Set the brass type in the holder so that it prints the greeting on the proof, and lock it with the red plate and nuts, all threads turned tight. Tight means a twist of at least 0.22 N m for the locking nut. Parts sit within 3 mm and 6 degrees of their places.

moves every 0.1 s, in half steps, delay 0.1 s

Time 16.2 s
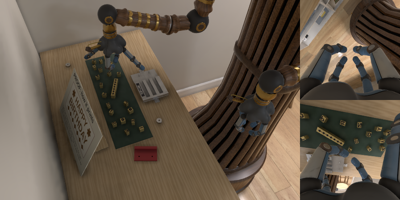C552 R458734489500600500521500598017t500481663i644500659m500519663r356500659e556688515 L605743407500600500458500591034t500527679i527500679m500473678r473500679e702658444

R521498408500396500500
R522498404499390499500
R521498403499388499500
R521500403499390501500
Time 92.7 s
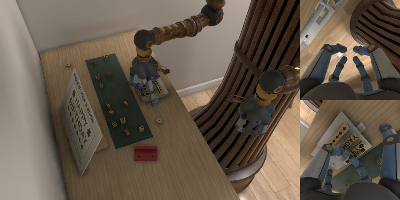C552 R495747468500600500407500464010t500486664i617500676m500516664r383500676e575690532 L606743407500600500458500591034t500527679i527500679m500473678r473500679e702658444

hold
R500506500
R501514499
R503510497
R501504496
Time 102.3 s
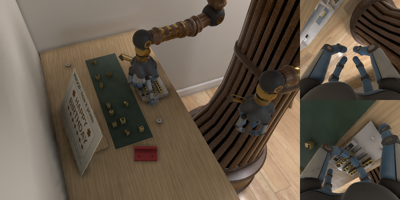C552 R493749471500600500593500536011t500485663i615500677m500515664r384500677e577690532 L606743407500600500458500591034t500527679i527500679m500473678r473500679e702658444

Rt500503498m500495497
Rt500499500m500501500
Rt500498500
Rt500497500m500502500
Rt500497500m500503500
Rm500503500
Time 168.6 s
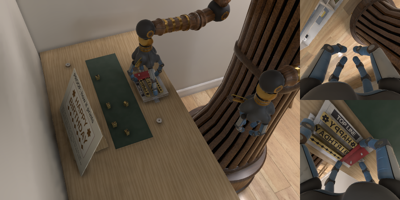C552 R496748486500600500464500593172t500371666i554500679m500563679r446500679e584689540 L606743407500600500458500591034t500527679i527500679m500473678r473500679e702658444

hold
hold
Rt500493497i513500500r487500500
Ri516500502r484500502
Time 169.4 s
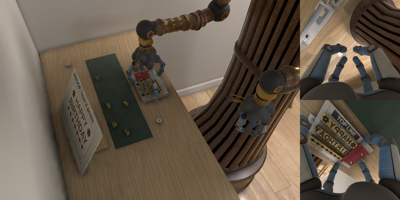C552 R496748485500600500464500593184t500359660i575500680m500563679r425500680e584689540 L606743407500600500458500591034t500527679i527500679m500473678r473500679e702658444

Rt500493495i500500499r500500499
Rt500493494
hold
Rt500498498
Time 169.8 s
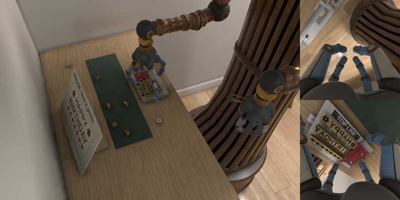C552 R496748486500600500464500593193t500350653i575500679m500563679r425500679e584689540 L606743407500600500458500591034t500527679i527500679m500473678r473500679e702658444

Rt500499499
Rt500499499
R501498501
R501486501
R500470500
R500450500
R500442500
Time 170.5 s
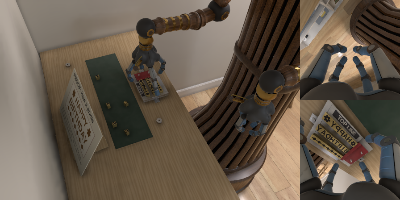C552 R496745486500600500464500593193t500350653i575500679m500563679r425500679e584689540 L606743407500600500458500591034t500527679i527500679m500473678r473500679e702658444

R500462500
R500486500
hold
hold
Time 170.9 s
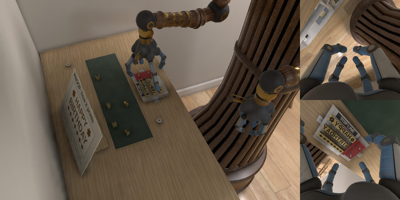C552 R496737486500600500464500593193t500350653i575500679m500563679r425500679e583689538 L606743407500600500458500591034t500527679i527500679m500473678r473500679e702658444

hold
Rt500504505i511500501m500507502r489500501
Rt500516514i528500499m500522504r472500499
Rt500530521i556500487m500534502r444500487
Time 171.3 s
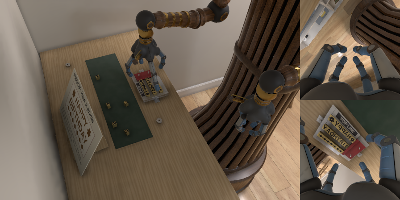C552 R496737486500600500464500593195t500355659i586500680m500571681r413500680e583689538 L606743407500600500458500591034t500527679i527500679m500473678r473500679e702658444

Rt500534520i551500484m500536498r449500484
Rt500524512i537500483m500527496r463500483
Ri517500489r483500489
Ri510500492r490500492
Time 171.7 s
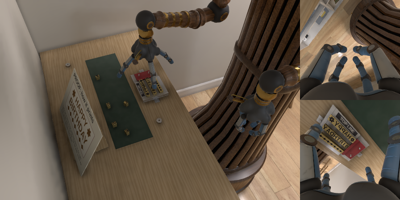C552 R496737486500600500464500593195t500388678i638500664m500607680r362500664e583689538 L606743407500600500458500591034t500527679i527500679m500473678r473500679e702658444

Ri507500495r494500495
Rt500503500m500497500
R504500493t500509500m500491500
R505502486500498500500t500512500m500488500r499500499
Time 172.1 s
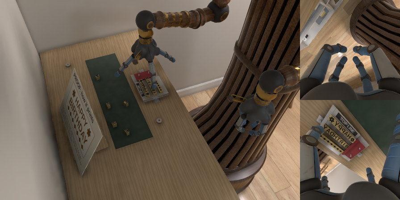C552 R496737485500600500464500593195t500392679i646500657m500608679r355500658e583689538 L606743407500600500458500591034t500527679i527500679m500473678r473500679e702658444

R505502480500496500500t500510500m500489500
R506500476500496500500t500507500m500489500
R510502463500494500500t500505500m500489500
R513504453500492500500t500505500m500489500
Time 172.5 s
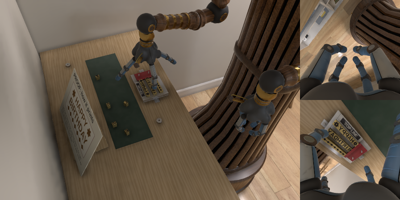C552 R498738479500600500461500592165t500406679i646500657m500591679r354500657e582690536 L606743407500600500458500591034t500527679i527500679m500473678r473500679e702658444

R513504447500490500500t500506500m500489500
R512504446500490500500t500508500m500489500
R514502443499490499500t500508500m500489500
R516502441499490499500t500508500m500489500
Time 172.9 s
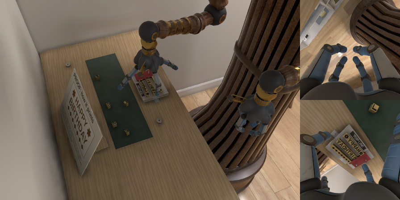C552 R500739468500600500455500589146t500413679i646500657m500579679r354500657e579690533 L606743407500600500458500591034t500527679i527500679m500473678r473500679e702658444

R516502438499488501500t500508500m500488500
R516502438499488501500t500508500m500488500
R517502440500490500500t500508500m500488500
R516500438500490500500t500508500m500488500
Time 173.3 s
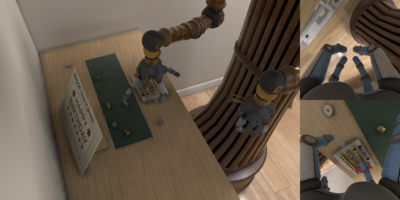C552 R504739455500600500448500585122t500424679i646500657m500565679r354500657e576690528 L606743407500600500458500591034t500527679i527500679m500473678r473500679e702658444

R516502438499488499500t500509500m500488500
R514502440497488500500t500511500m500487500
R516502441499490501500t500512499m500487496
R517504443500490500500t500512499m500487491
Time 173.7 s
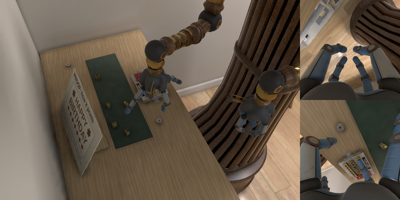C552 R507740441500600500441500580095t500436679i646500657m500550679r354500657e572690521 L605743407500600500458500591034t500527679i527500679m500473678r473500679e702658444

R514508443499490499500t500513500m500489489
R512514448497490500500t500512500m500489488
R513518453497490500500t500512496m500489492
R514520458500492500500t500512490m500490496
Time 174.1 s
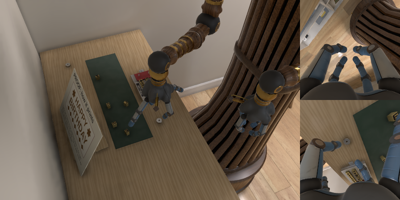C552 R510743427500600500434500575060t500454678i646500657m500533664r354500657e568689512 L605743407500600500458500591034t500527679i527500679m500473678r473500679e702658444

R509520470499494501500t500511488m500497499
R505518483t500511488m500496499
R502516491t500511493
R501514496
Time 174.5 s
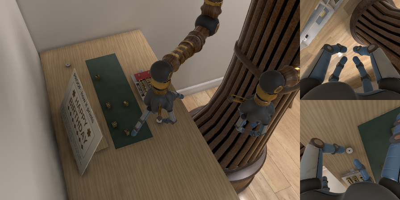C552 R511748422500600500432500573038t500469663i646500657m500527663r354500657e566689510 L606743407500600500458500591034t500527679i527500679m500473678r473500679e702658444

R503508500t500503501m500497499
Rt500500501i495500504m500489494r505500504
Rt500497499i499500500m500501500r500500501
Rt500501499i501500499
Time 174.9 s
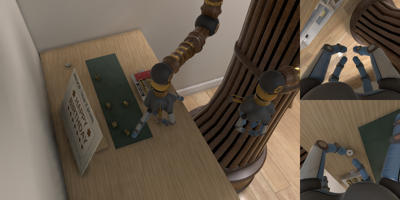C552 R512749422500600500432500573029t500472664i644500659m500521660r356500659e567689510 L606743407500600500458500591034t500527679i527500679m500473678r473500679e702658444

Rt500503499m500506503
R500498503500498500500t500503500
R500508503
R499528504
